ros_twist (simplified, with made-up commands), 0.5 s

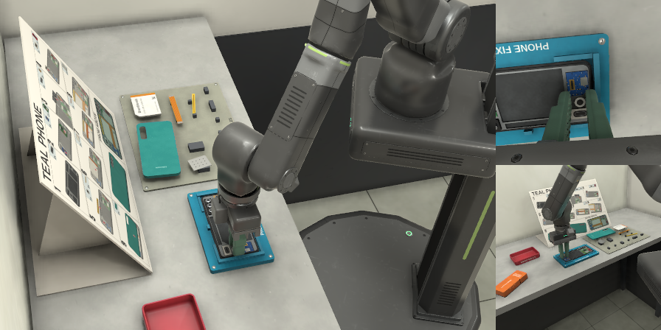R 359 395 23, -2 5 -100, -41 91 5, 15. Camera 285 1229 1060, 6 -71 -71, -99 -14 6

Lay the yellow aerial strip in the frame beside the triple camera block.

twist: {linear: {x: -0.002, y: 0.000, z: 0.011}, angular: {x: 0.00, y: 0.00, z: 0.00}}
gripper: {position: 0.016}
